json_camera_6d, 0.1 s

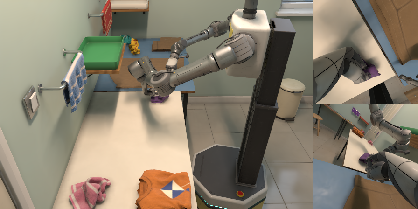R 99 -174 1893, -11 95 31, -35 25 -90, 0, tips 27 85 102, 31 119 131, 5 43 70, -11 41 63. L 18 -85 1764, 92 27 26, 37 -77 -51, 0, tips 17 -39 134, 18 -61 134, 7 -48 67, -11 -47 60. Base. Camera 984, -1 -82 -57
{"right": {"position": [0.099, -0.174, 1.893], "rotation": [0.930, 0.204, -0.305, -0.351, 0.251, -0.902], "gripper": 0.000, "thumb": [0.027, 0.085, 0.102], "index": [0.031, 0.119, 0.131], "middle": [0.005, 0.043, 0.070], "ring": [-0.011, 0.041, 0.063]}, "left": {"position": [0.018, -0.085, 1.764], "rotation": [-0.064, -0.569, 0.820, 0.375, -0.775, -0.509], "gripper": 0.000, "thumb": [0.017, -0.039, 0.134], "index": [0.018, -0.061, 0.134], "middle": [0.007, -0.048, 0.067], "ring": [-0.011, -0.047, 0.060]}, "base": [0.000, 0.000, 0.000]}

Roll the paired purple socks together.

{"right": {"position": [0.099, -0.174, 1.893], "rotation": [0.930, 0.204, -0.305, -0.351, 0.251, -0.902], "gripper": 0.000, "thumb": [0.028, 0.086, 0.102], "index": [0.031, 0.119, 0.131], "middle": [0.006, 0.043, 0.069], "ring": [-0.011, 0.041, 0.064]}, "left": {"position": [0.017, -0.082, 1.762], "rotation": [-0.099, -0.566, 0.818, 0.373, -0.783, -0.497], "gripper": 0.000, "thumb": [0.018, -0.051, 0.131], "index": [0.019, -0.051, 0.131], "middle": [0.007, -0.048, 0.068], "ring": [-0.011, -0.047, 0.060]}, "base": [0.000, 0.000, 0.000]}
